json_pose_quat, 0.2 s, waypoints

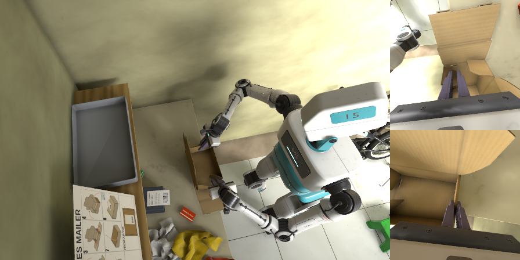R 452 -301 826, 39 -3 -92, -7 -100 1, 8. L 445 -88 830, -2 -59 -81, 100 -6 2, 13. Base. Camera 715 287 2235, -17 -44 -88, -95 32 2
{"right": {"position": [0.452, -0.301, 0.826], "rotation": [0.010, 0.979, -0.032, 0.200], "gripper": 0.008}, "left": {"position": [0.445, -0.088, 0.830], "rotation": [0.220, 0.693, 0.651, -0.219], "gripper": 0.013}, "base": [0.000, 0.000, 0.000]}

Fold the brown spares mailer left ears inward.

{"right": {"position": [0.452, -0.300, 0.826], "rotation": [0.007, 0.979, -0.031, 0.201], "gripper": 0.004}, "left": {"position": [0.432, -0.110, 0.830], "rotation": [0.219, 0.695, 0.651, -0.212]}}
